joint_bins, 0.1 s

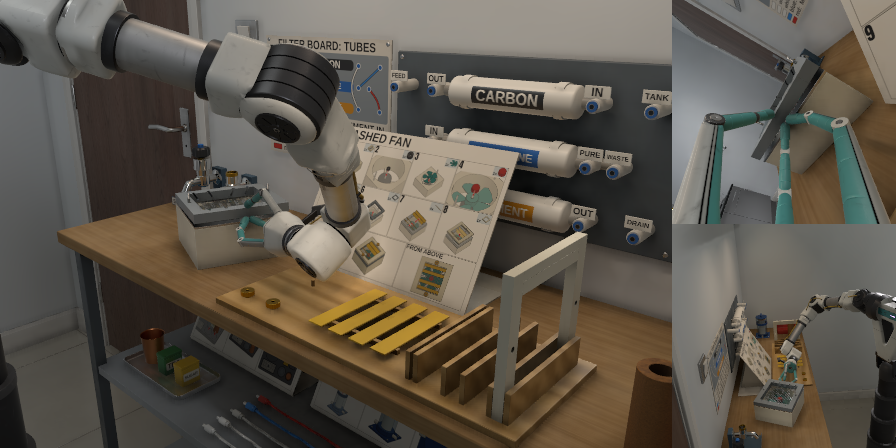R joints 39 76 -84 86 -156 -54 38, 473 -269 102, 56 83 -6, -6 -3 -100, 14, tips 0 -23 199, 7 6 197, -5 5 196. Torso joints 479. Base. Camera -600 -951 513, 86 39 -32, 41 -91 -1

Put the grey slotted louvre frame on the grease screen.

127 129 128 127 128 126 128 19 128 128 128 128 128 128 128 128 128 128 128 128 128
